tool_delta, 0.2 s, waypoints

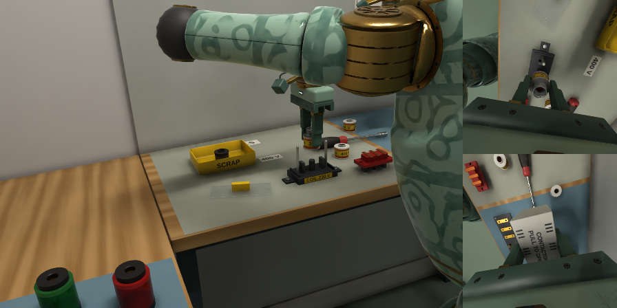R 409 201 1116, -1 100 -1, -32 1 95, 54. L 154 326 874, -1 100 -1, -32 0 95, 37. Base. Camera 1220, -3 37 93, 100 8 0

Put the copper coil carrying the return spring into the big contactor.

R500500500501499499490 L500500520500500500495 B500500500
